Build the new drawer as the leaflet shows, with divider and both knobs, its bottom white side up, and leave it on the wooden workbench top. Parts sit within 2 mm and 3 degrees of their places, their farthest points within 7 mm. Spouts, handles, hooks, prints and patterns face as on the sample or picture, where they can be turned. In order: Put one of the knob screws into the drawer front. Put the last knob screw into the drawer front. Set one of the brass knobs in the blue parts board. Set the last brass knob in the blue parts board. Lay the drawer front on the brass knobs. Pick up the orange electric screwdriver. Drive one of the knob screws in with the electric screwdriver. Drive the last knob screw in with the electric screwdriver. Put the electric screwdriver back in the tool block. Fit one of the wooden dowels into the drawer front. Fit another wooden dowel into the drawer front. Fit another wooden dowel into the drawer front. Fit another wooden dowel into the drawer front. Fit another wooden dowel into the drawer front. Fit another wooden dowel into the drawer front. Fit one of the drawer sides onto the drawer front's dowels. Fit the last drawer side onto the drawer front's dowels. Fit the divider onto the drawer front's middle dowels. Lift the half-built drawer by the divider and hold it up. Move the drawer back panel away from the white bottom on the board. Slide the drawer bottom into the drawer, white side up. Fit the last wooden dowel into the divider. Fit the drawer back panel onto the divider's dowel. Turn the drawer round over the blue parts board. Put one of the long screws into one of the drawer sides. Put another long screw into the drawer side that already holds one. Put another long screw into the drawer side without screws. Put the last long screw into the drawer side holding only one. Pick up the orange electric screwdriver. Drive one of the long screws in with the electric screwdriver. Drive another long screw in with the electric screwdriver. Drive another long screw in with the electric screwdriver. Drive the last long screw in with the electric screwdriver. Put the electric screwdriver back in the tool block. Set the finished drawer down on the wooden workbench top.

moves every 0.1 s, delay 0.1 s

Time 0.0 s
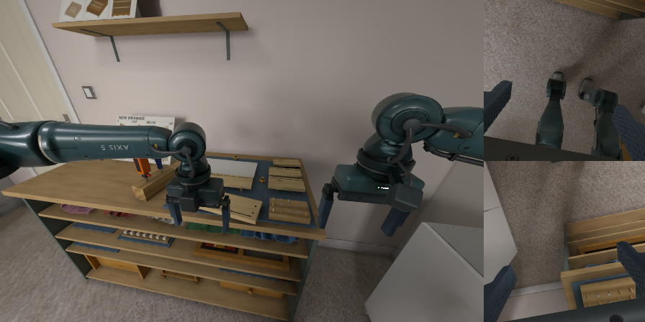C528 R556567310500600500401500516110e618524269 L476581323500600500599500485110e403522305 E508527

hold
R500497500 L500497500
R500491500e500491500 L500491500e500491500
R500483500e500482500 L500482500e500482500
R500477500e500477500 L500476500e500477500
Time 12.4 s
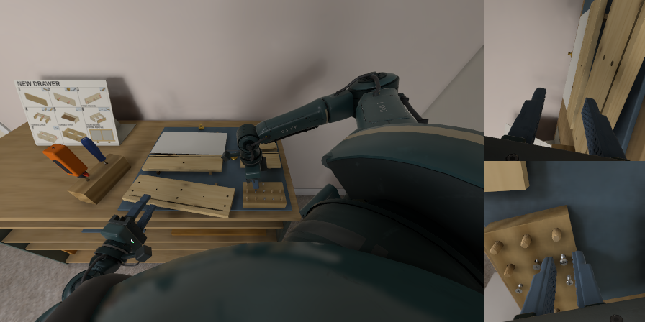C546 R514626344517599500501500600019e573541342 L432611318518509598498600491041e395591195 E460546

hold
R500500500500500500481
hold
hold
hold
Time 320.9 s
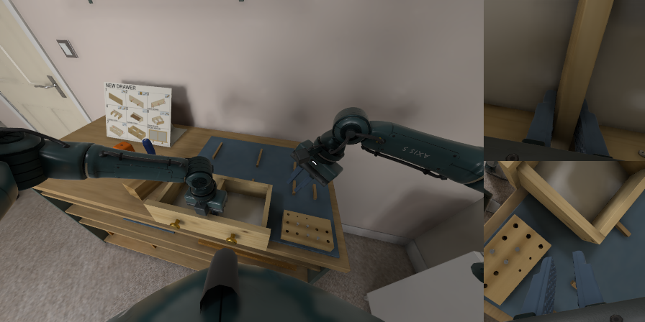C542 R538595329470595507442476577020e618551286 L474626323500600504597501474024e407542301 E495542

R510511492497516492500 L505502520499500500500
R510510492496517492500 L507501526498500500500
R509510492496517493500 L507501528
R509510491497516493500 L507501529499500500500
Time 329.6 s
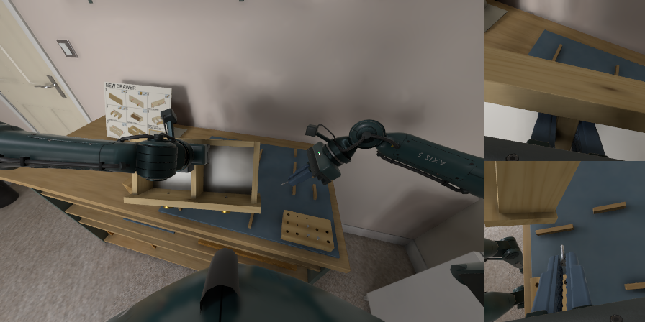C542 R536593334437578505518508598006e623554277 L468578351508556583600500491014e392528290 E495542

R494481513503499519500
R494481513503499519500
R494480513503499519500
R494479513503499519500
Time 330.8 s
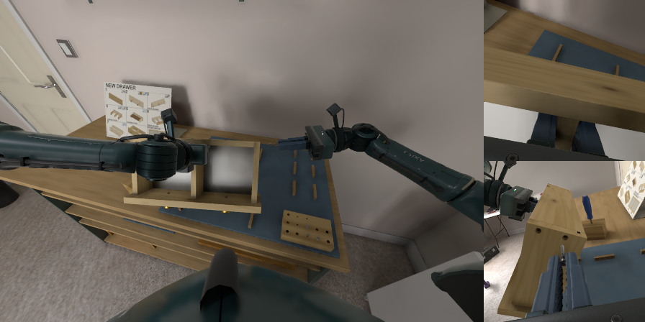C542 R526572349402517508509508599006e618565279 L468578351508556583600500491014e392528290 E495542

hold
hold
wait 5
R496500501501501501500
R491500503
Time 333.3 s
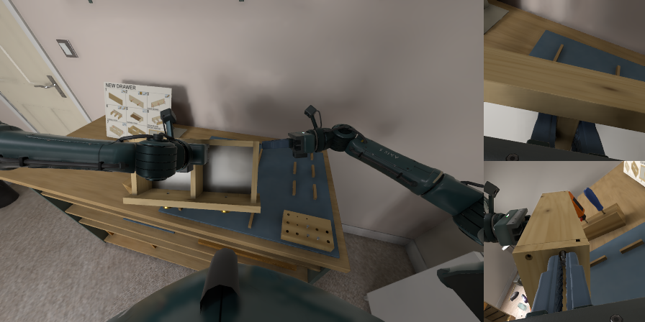C542 R516573351401515504511549587006e612567286 L467578351507556583600500492014e392528290 E495542

R498499498480500502500
R498499498482500502500
R498499499488500501500
R499499499
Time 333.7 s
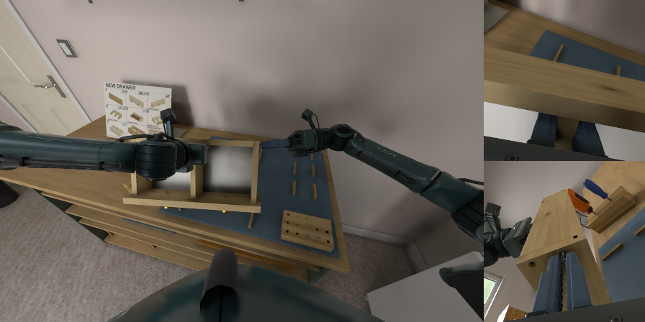C542 R516573351401513501510570570006e612566287 L467578351507556583600500492014e392528290 E495542

R503499498
R507499498
R507499499
hold
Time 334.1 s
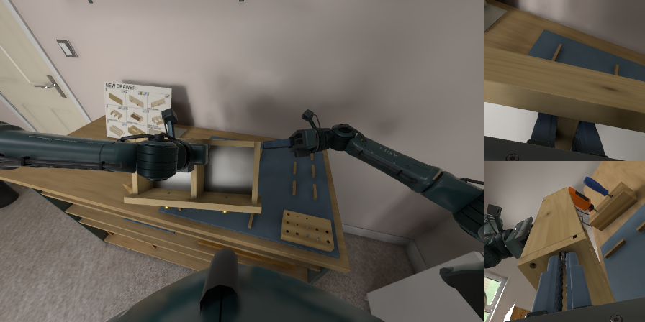C542 R517573350401513500509572569006e612566287 L468578351508556583600500491014e392528290 E495542

hold
R501500500
R499500501500501501514
hold
hold
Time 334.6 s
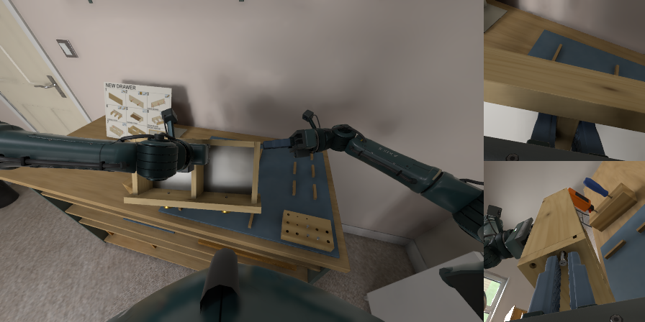C542 R516573350401512501509572569015e612566287 L468578351507556583600500491014e392528290 E495542

hold
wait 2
R501499499
R509499498
R519500496500500499500
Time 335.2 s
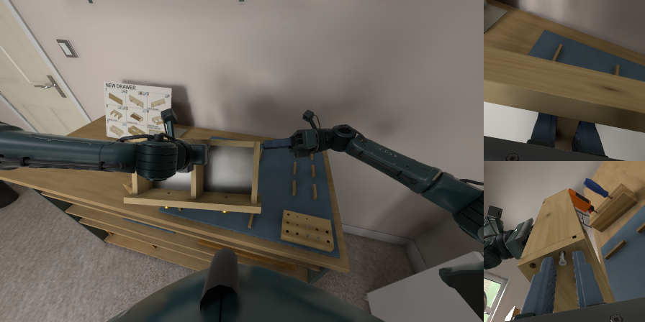C542 R517573350401512501509572569020e612566287 L468578351508556583600500491014e392528290 E495542

R525506493499500494500
R525511489498500489500
R519516487497501485500
R513519485497501482500
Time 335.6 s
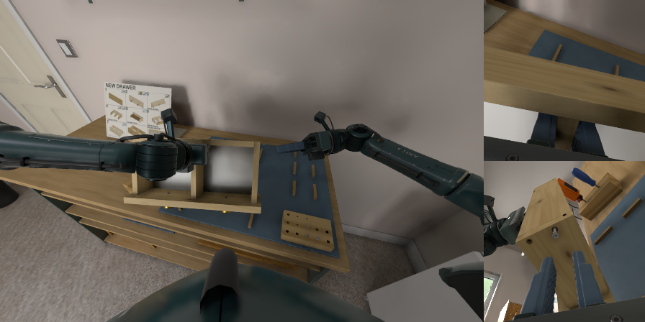C542 R527577347403523501518572567020e617562282 L468578351508556583600500491014e392528290 E495542

R510521484497501481500
R510521485497501481500
R511521485496501481500
R511520484496501481500
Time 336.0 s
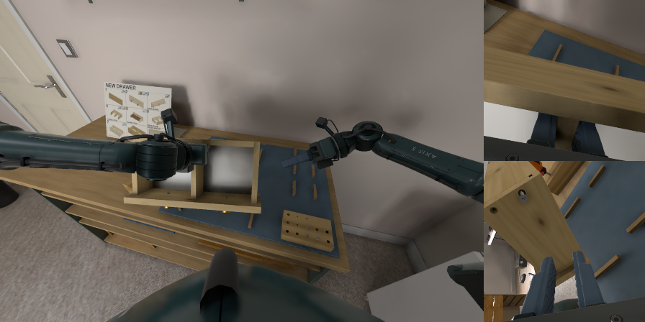C542 R532585341413549501539567563020e622556278 L468578351508556583600500491014e392528290 E495542

R511519484497501481500
R512519484497501481500
R512520485497501481500e501491501
R512520484497501481500e500490503
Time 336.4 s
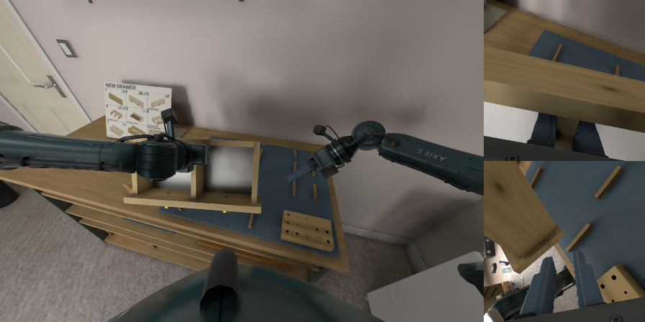C542 R537594334430572499558557559020e623551277 L468578351508556583600500491014e392528290 E495542

R512519484497501481500e499493504
R513518484496501481500e497497506
R513518484496501481500e496499507
R513518484497501481500
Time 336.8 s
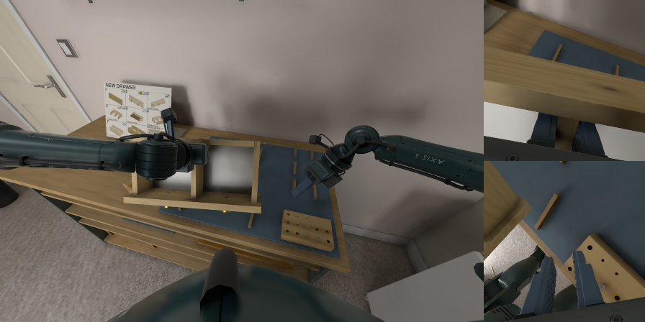C542 R542602327453588495573542555020e623548278 L468578351508556583600500491014e392528290 E495542

R513517484497501481500
R513517484497501481500
R513517484496501481500
R513517484496501481500
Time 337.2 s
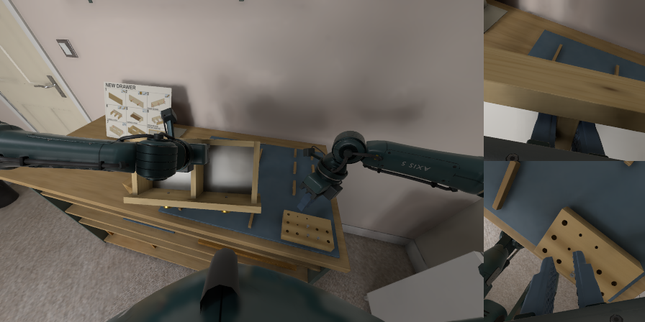C542 R548610320480598491583522552020e621548282 L468578351508556583600500491014e392528290 E495542

R512516485497501482500
R512515486497501484500
R509516489498500488500
R505517494499500493500
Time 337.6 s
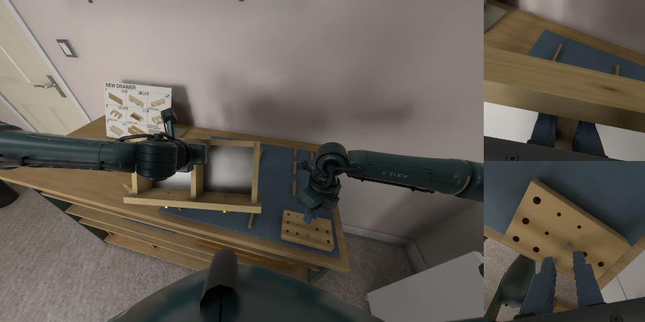C542 R553617314505599486587503550020e617550287 L468578351508556583600500491014e392528290 E495542

R502511497
hold
hold
R500506500499500500500
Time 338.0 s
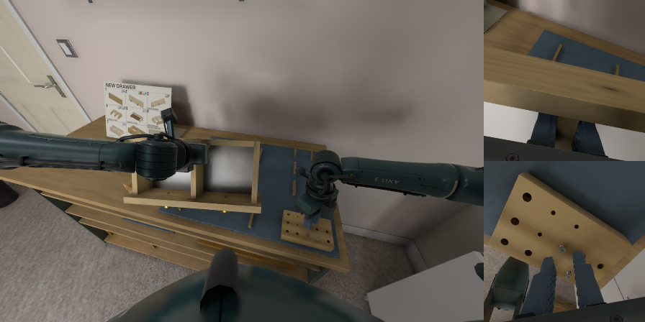C542 R553621313509599486587500550020e615552289 L468578351508556583600500491014e392528290 E495542

R499512500
R499513499
R500511499
R500506500
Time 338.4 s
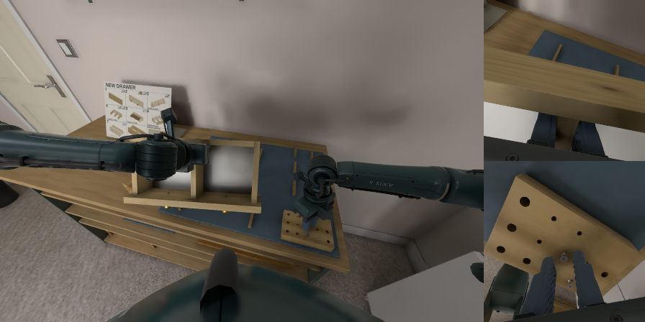C542 R553625313509598485587500550020e614554289 L468578351508556583600500491014e392528290 E495542

hold
hold
R501500499500500500480
hold
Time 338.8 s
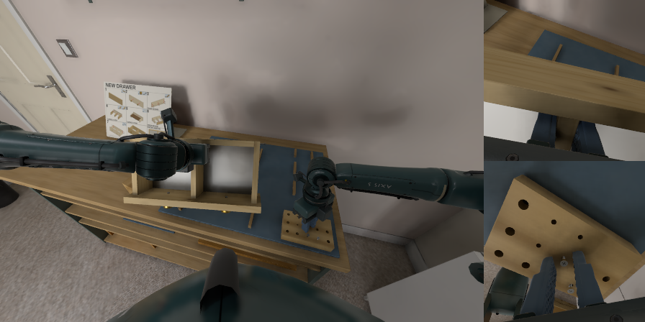C542 R553626313509598485587500550019e614555289 L468578351508556583600500491014e392528290 E495542

hold
hold
hold
hold
R500491500
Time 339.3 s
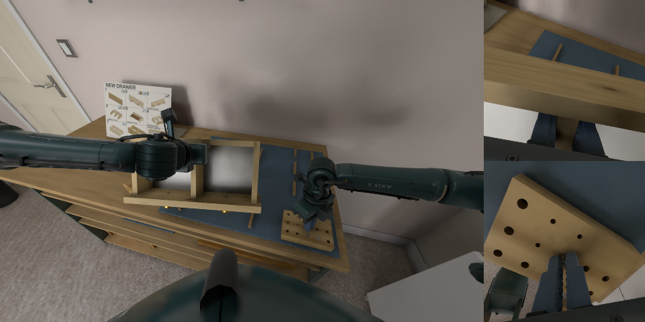C542 R553626313509598485587500550006e614555289 L468578351508556583600500491014e392528290 E495542

R500481500
R500473500
R499470500500500502500
R495474504500500508500
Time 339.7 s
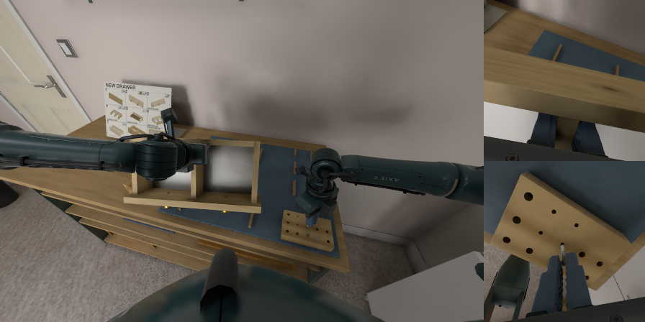C542 R553618314508599485587500550006e615552289 L468578351508556583600500491014e392528290 E495542

R492479507500501513500
R490483509500502517500
R489483510500502518500
R489483510500501518500
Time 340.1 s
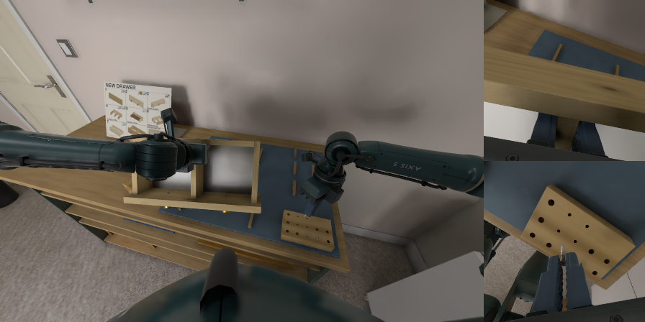C542 R550609317488598485586518548006e619549285 L468578351508556583600500491014e392528290 E495542

R489482510500501518500e508495489
R489482511500502519500e508494489
R489482511500502519500e506499490
R489481510500502518500e505502491
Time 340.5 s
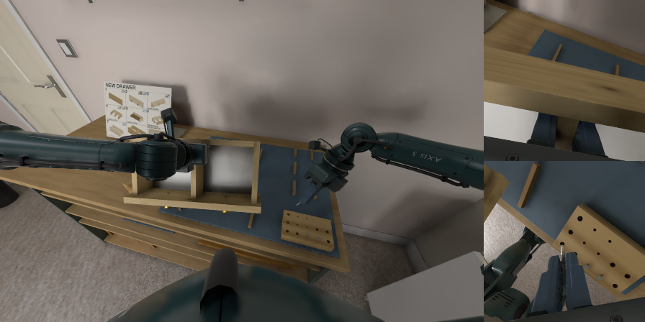C542 R545601322461591486579541546006e622547280 L468578351508556583600500491014e392528290 E495542

R490481510500502518500e504499493
R490481511500502519500e504501493
R490480511500502519500
R490480510500502518500
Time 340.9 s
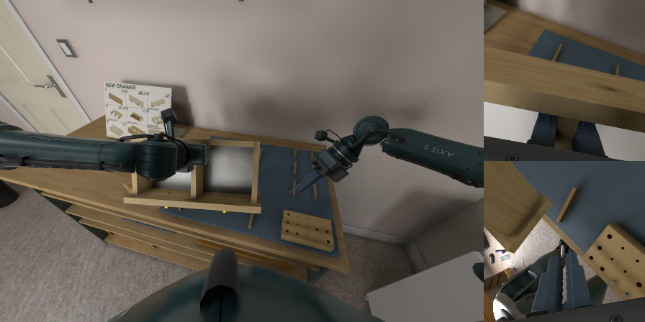C542 R540593327437577487566561544006e624548277 L468578351508556583600500491014e392528290 E495542

R490480510500501518500
R490480510500501518500
R491479511500502519500
R491479511500502519500
